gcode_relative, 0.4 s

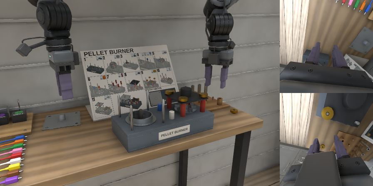R 228 -242 152, 0 0 -100, 88 47 0, 44. L 258 279 187, 0 0 -100, 99 12 0, 36. Base. Camera -367 312 373, 88 -37 -31, -40 -92 -3

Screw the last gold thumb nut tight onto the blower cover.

T1 G91 G1 X9.4 Y-69.8 Z-33.3 A0.1 B0.3 C34.0 S44.0
